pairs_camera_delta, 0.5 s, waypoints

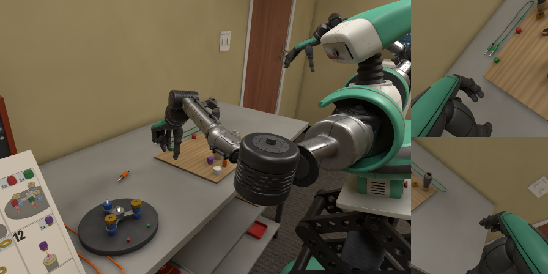R 413 -306 1232, -4 92 40, -82 -26 51, 96, tips 15 -12 123, 21 106 124, 4 106 125, -13 107 122, -28 104 102. L -108 44 876, -5 92 40, 54 36 -76, 48, tips 15 -16 124, 24 -78 125, 6 -78 125, -10 -40 66, -21 -39 60. Base. Camera 496, 4 -92 -40

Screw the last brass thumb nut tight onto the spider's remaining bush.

R: position x=+0 y=+0 z=+0 | L: position x=+71 y=-59 z=+172 rotation rx=+0.3 ry=-11.3 rz=-5.2 grip=+1 thumb thumb_x=+0 thumb_y=+0 thumb_z=+0 middle middle_x=+0 middle_y=+0 middle_z=+0 ring ring_x=+0 ring_y=+0 ring_z=+0 little little_x=+0 little_y=+0 little_z=+0 | base forward=+0 left=+0 turn_left=+0.0
